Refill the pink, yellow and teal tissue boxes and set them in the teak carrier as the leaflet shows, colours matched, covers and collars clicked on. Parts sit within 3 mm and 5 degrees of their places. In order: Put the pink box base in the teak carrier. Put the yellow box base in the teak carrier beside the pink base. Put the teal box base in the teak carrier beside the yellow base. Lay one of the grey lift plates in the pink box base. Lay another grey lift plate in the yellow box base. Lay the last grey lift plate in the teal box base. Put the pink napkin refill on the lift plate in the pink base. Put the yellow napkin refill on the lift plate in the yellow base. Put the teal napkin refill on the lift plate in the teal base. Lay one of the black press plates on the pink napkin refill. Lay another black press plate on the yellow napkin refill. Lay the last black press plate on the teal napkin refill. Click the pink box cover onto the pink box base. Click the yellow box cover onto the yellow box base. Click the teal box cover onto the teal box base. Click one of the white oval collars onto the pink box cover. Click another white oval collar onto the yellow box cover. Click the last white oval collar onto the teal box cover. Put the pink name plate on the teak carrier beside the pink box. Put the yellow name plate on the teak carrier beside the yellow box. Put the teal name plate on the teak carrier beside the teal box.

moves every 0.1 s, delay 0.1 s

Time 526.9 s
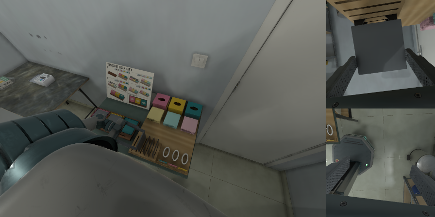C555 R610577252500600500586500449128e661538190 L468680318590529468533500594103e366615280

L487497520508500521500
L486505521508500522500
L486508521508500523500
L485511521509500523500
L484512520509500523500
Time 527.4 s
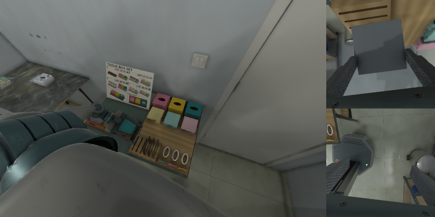C555 R611577252500600500586500449128e661538190 L463678326578557472534500594103e359597293

L484513521509500523500
L483513521509500523500
L483513522509500524500
L483513522509500523500
L482512523509500524500
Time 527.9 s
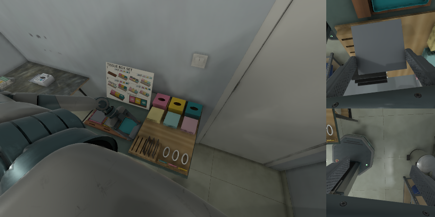C555 R610577251500600500586500449128e661538190 L456684334555581480534500594103e360583309

L482512523509500524500
L481512523509500524500
L482512523509499524500
L482513523509499523500
L482513523509500524500
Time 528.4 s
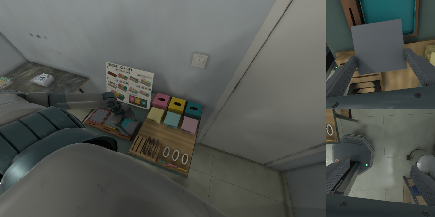C555 R610577251500600500586500449128e661538190 L449689344525596491534500594103e364589313

L482514522509500524500
L482514521509500523500
L485514518507500520500
L489514514506500515500
L493510507503500510500
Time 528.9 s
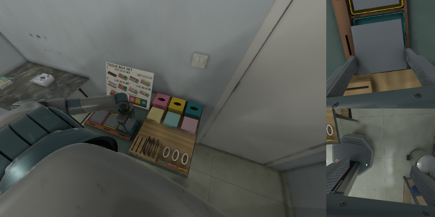C555 R610577251500600500586500449128e661538190 L442696353491600503534500594103e373603315

L496506502502500505500
hold
hold
hold
hold
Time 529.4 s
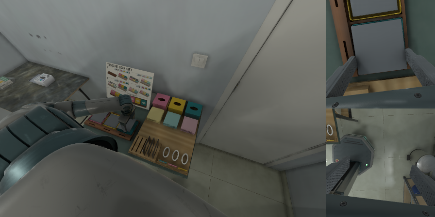C555 R610577251500600500586500449128e661538190 L440698355485599505534500594103e377608316

L500505499
L500510499
L500514499
L499513500
L499512500
L500509499500500499500
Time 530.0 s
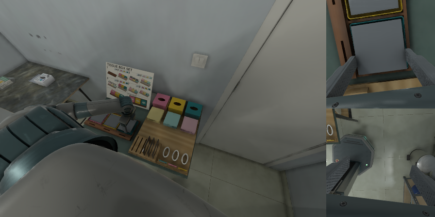C555 R610577251500600500586500449128e661538189 L440702355485599505534500594103e378610315

L500507499
L500504499
hold
L500501499500500500510
L499500499500500500507
